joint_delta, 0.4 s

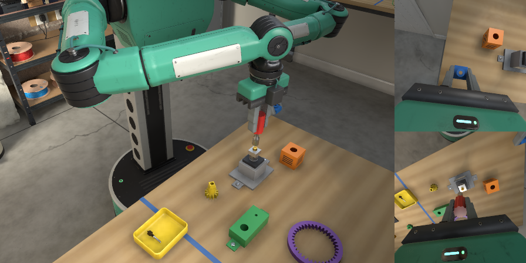R joints 87 26 -79 91 -94 99 -114, 621 -84 175, 1 0 -100, 2 100 0, 25. L joints 73 36 -87 128 -135 99 99, 506 117 77, 49 9 -86, 18 -98 0, 29. Torso joints 604. Base. Camera 1026 -559 630, -63 47 -62, 59 81 0

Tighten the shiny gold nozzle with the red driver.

R500494499510502499445475 L500500500500500500500491 B500500500
